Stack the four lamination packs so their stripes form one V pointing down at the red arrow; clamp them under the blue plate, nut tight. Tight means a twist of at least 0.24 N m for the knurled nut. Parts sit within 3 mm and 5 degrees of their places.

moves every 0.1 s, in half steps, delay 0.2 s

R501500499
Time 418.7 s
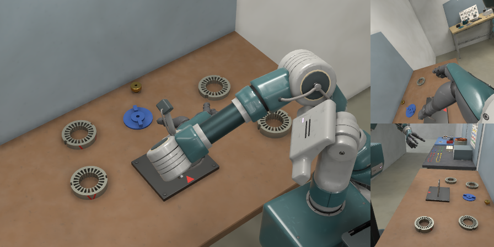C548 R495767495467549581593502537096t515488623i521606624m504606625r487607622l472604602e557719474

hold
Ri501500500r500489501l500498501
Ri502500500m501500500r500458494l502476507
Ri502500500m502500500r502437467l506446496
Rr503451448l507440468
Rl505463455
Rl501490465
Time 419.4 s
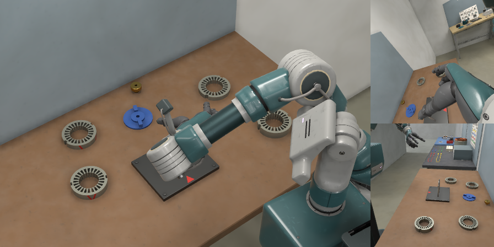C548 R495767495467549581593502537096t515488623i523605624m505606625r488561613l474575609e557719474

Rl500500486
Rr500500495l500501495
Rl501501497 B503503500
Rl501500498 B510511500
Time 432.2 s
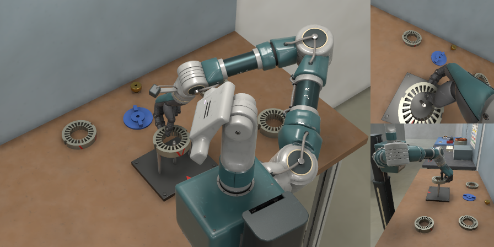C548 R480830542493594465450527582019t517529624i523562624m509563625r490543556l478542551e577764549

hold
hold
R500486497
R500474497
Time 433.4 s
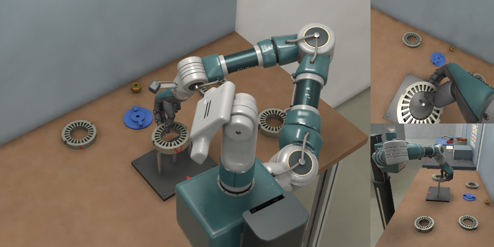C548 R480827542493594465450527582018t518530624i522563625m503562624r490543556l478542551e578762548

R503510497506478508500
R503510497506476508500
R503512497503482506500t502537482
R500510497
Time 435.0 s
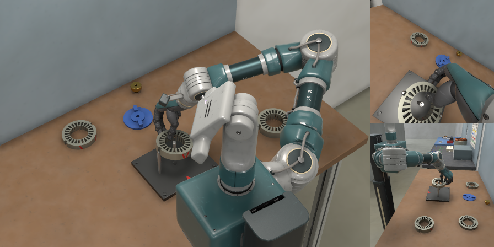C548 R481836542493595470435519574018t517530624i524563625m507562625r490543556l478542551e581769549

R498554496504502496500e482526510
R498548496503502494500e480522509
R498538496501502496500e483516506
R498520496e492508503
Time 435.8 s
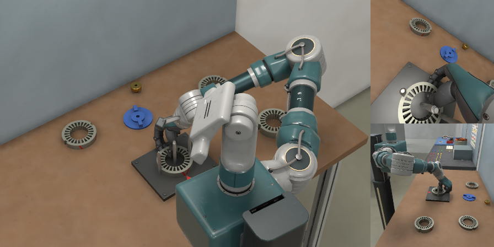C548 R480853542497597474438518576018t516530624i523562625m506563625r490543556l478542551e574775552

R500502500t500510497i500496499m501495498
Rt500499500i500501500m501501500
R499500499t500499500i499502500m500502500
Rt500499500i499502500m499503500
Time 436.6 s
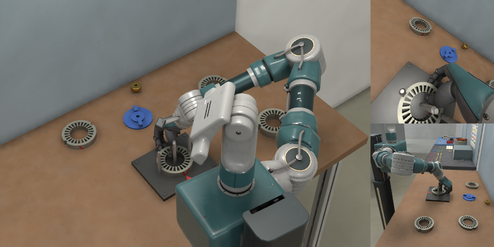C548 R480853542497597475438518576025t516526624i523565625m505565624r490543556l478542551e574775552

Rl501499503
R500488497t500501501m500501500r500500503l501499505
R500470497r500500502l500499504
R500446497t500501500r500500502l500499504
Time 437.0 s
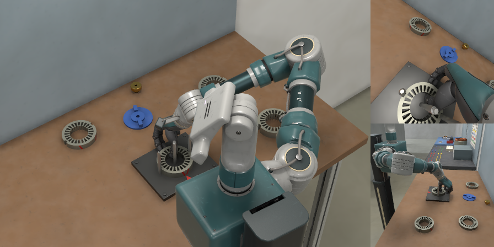C548 R480853542497597475438518576032t515522624i523569625m506569625r490540561l478540555e573775552

R499422499r500500502
R499408499r500500502
R499404499r500500502
R509418508497508503500e528466482
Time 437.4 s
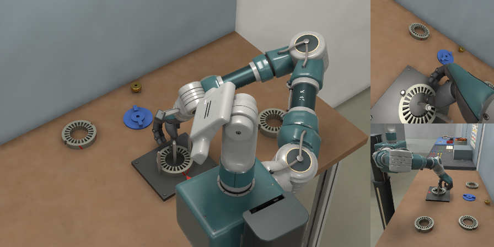C548 R480843542497597475438518576032t515523624i523569625m506570625r490540564l478539559e576770551

R521440528493526510500
R534468546491540519500i500501500
R541494555491546524500
R544510558492550526500
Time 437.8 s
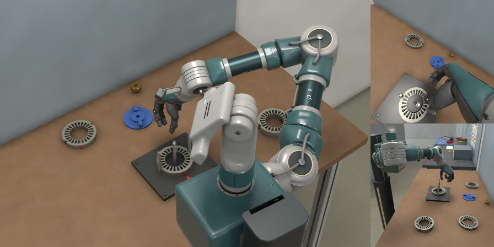C548 R482827544492596473443518580031t515524624i523569625m506570625r490540566l478539560e582763547

R544514555495552526500
R542514554496550524500
R541514555499550524500e549530477
R543518557502552521500
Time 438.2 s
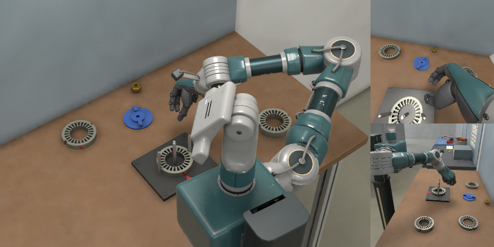C548 R490827557466591475471515595032t515524624i523570625m506570625r490540566l478539560e596771543

R544518558505554518500
R544520561506556511500t500499500m500501500
R544520564507556507500
R543522565506556500500
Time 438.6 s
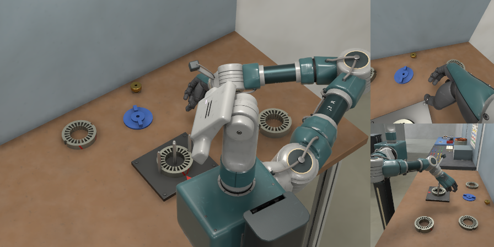C548 R498830570446584492505513599032t515524624i523570625m506570625r490540566l478539560e604777539

R543522565504556493500e468496519
R540522568500556486500
R539522567494554480500
R537524565488552478500
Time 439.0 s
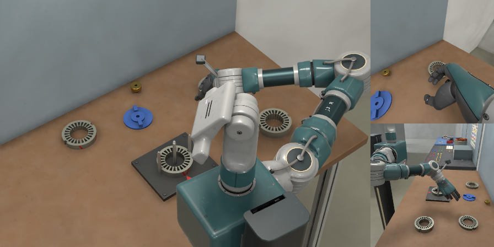C548 R508835585447583517543510590033t515523624i523570625m506571625r490540566l478539560e602779541

R536524564484550476500
R534524563481548476500
R534522563478548477500
R534522563475548479500
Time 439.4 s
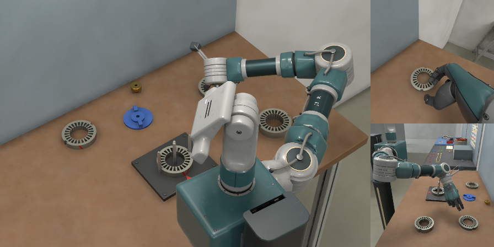C548 R517841599468591526574507567033t515523624i523570625m506571625r490540566l478539560e590777547

R533524561475546482500
R528528552478540485500
R521530536484528491500
R512524519491516495500
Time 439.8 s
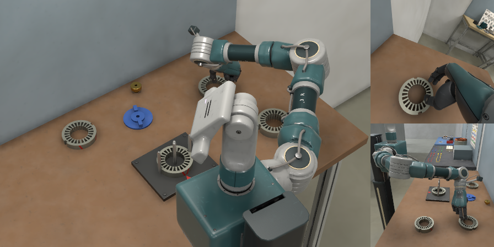C548 R525846612489598517593504538033t515523624i523570625m506571625r490540566l478539560e575778553

hold
R501500499
hold
hold
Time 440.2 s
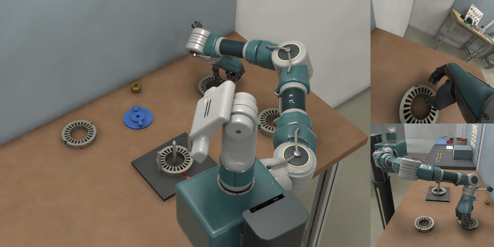C548 R528851618496599509597502524033t515523624i523570625m506571625r490540566l478539560e566782554

hold
hold
R499498499
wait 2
R500498497
hold
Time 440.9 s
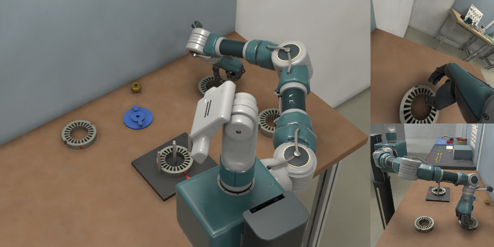C548 R528851618496599510597502524033t515523624i523570625m506571625r490540566l478539560e566782554

R501500496
R503512491500502500500
R504526490
R503534491
R500532494
R498520496
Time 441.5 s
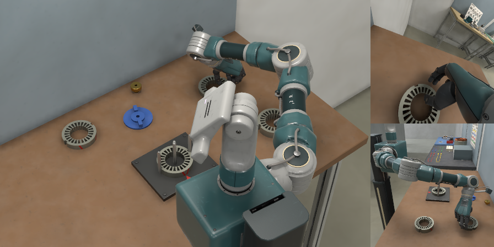C548 R529855617496599510597502523033t515523624i523570625m506571625r490540566l478539560e566783554

hold
hold
Rt500504500i500496500m500496500
hold
Rt500504500i500496500m500495500
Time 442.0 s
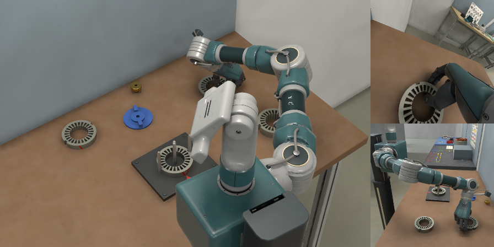C548 R529858617496599510597502523033t515523624i523570625m506571625r490540566l478539560e566785554

Rt500503500i500496500m500496500
Rt500503500i500496500m500496500
Rt499499500i500496500m500496500
Ri500501500m500496500
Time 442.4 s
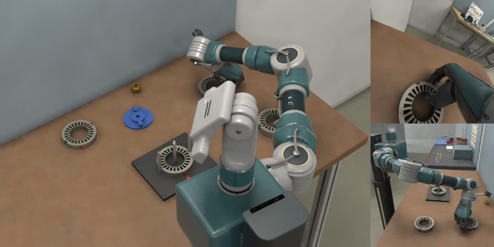C548 R529858617496599510597502524023t516527624i523565625m506565625r490540566l478539560e566785554

Rt500506499i500497499m500498499
Rt502522494i499490497m500492496r500500498l501501498
Rt504534486i498484494m499486493r500500497
Rt504537484i497482493m499483492r500500497l501501497
Rt504536484i497481493m499482492r500500497
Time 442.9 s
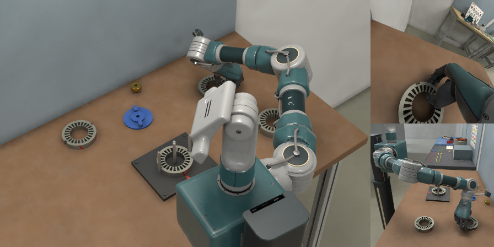C548 R529858617496599510597502524019t515528624i524563625m506562625r490540565l479539559e566785554

Rr500500497l500500498
Rr500500497l500500498
Rt504536483r500500497l500500498
hold
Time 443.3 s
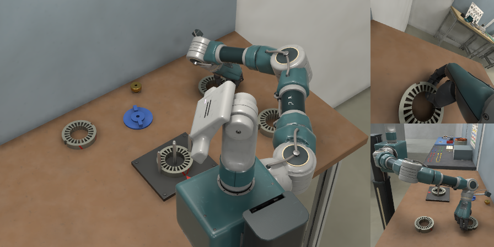C548 R529858617496599510597502523017t515530624i523562625m507562625r490540561l479540556e566785554

Rr500501497l500501498
R500488497
R500470497
R497446492501494501500r499501499l500501498
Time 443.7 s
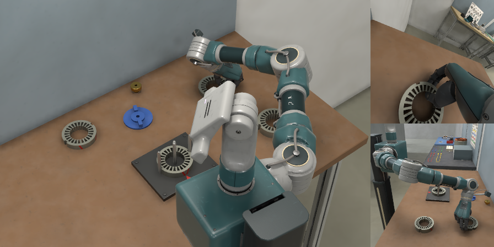C548 R529858617496599510597502523017t516530624i523562625m507562625r490541558l479541553e566785554

R488424478501484501500e524454492
R479422461500468503500e537456491
R470442450500454503500r500502499e545466487
R466466443499448504500e545478487
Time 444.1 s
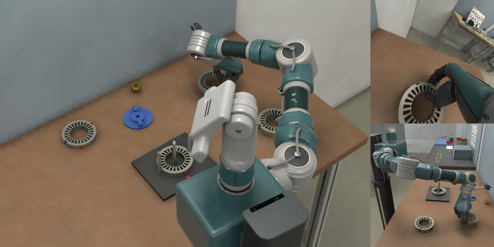C548 R528848614495599510595502531018t515529624i523562625m507561625r490542556l478542551e569780554

R463476440497444503500
R463474440497444503500
R463474440497444503500
R463474440499444504500
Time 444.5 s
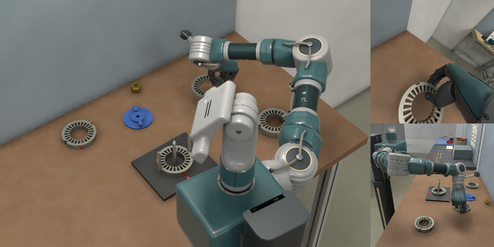C548 R520841603491599506577503564018t515529624i523561625m507561625r490543556l478542551e578774551

R463476440499444504500
R464476442497444503500
R464474442496444502500
R463474440496444502500
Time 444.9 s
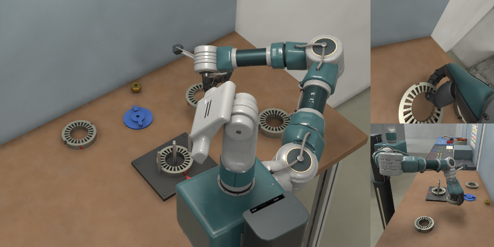C548 R513837591487599502546504589018t515529624i523561625m507561625r490543556l478542551e585772548

R463476440497444503500e522492488
R462476442497444503500
R462474442496446502500
R462476442496446502500
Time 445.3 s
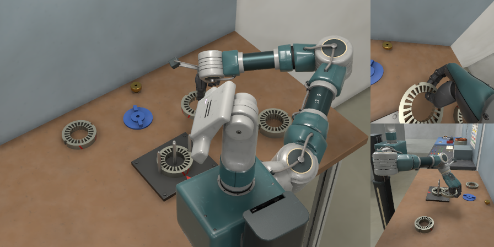C548 R505832579487599495507506600018t515529624i523561625m507561625r490543556l478542551e590771546

R462476442496444502500
R462476439497444500500
R462474439496444499500
R460474440496444499500e494490500
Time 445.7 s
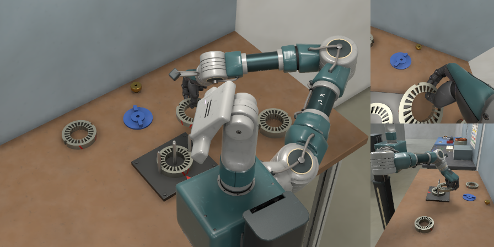C548 R497828568490599489468507595018t515529624i523561625m507561625r490543556l478542551e593770545

R462474442496444499500e490490502
R460476440496444499500e485490505
R460476440496444499500e479492508
R460476440496444499500e475494509
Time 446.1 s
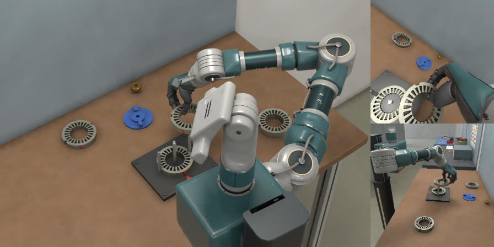C548 R490824555497599485434509574018t515529624i523561625m507561625r490543556l478542551e591768545

R462476439496444499500e468496511
R462486439497446497500e462498514
R462500442499448499500e458504515
R469522451499456499500e461514515
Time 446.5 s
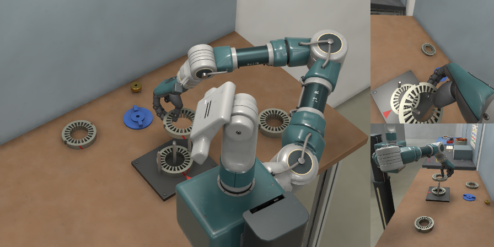C548 R482819543504598483410511542018t515529624i523561625m507561625r490543556l478542551e585767547

R482536469499472499500e475520512
R493536485499488499500e487516507
hold
R498502496
